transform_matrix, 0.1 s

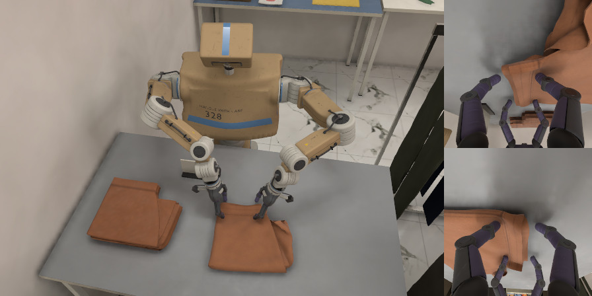R 441 5 25, 3 22 -98, -100 4 -2, 62, tips 0 -40 146, 0 39 147. L 438 133 26, -1 -39 -92, 100 -4 1, 61, tips 0 39 146, 0 -39 147. Base. Camera 1167 117 1177, -66 -10 -74, -10 99 -4
right matrix: -0.035 -0.999 0.026 0.441 -0.975 0.040 0.219 0.005 -0.220 -0.018 -0.975 0.025; gripper: 0.062; thumb: 0.000 -0.040 0.146; index: 0.000 0.039 0.147
left matrix: 0.040 0.999 -0.009 0.438 0.919 -0.040 -0.392 0.133 -0.392 0.008 -0.920 0.026; gripper: 0.061; thumb: 0.000 0.039 0.146; index: 0.000 -0.039 0.147
base: 0.000 0.000 0.000

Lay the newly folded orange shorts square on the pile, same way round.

right matrix: -0.035 -0.999 0.027 0.442 -0.975 0.040 0.220 0.006 -0.221 -0.019 -0.975 0.017; index: 0.000 0.039 0.146
left matrix: 0.040 0.999 -0.008 0.437 0.919 -0.040 -0.392 0.135 -0.392 0.008 -0.920 0.018
